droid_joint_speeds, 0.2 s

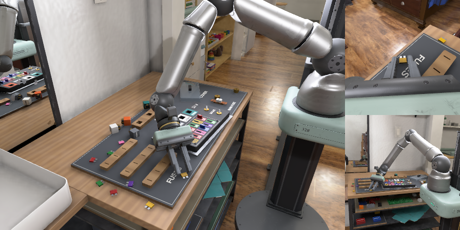R joints 80 61 28 99 37 51 40, 433 -307 25, 56 62 -55, 74 -67 0, 23. Torso joints 481. Base. Camera 948 -71 521, -77 -41 -49, -47 88 0

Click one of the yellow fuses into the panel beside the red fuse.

[-0.01, 0.00, -0.01, -0.01, 0.00, 0.01, 0.02, 1.00, 0.000, 0.000, 0.000, 0.00]
